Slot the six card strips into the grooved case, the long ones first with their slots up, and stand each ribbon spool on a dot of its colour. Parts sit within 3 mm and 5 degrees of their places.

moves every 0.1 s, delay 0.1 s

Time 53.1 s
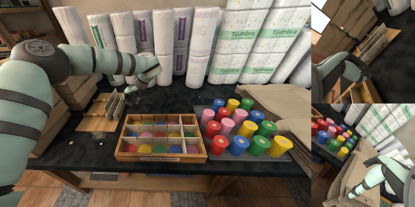C541 R621563259500600500524501597080t513490603i518589604m503590605e625552171 L464591359501600499600499495011t513472604i518448605m504449605e437524308 E514529

L454499530501501501500
L454498531
L455499530
L457503529
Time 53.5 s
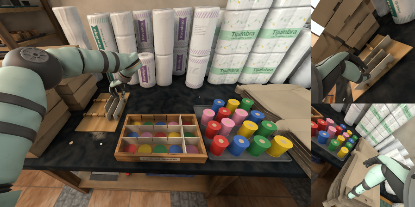C541 R621563259500600500524501597080t513490603i518589604m503590605e625552171 L444591373500600499600500494011t513472604i518448605m504449605e432528309 E514529

L460507527
L473513519
L487516509
L495510503
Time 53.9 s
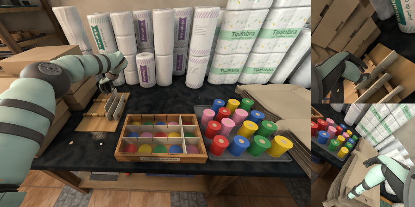C541 R621563259500600500524501597080t513490603i518589604m503590605e626552171 L430595383500600499600500494011t513472604i518448605m504449605e433536310 E514529

hold
hold
hold
hold
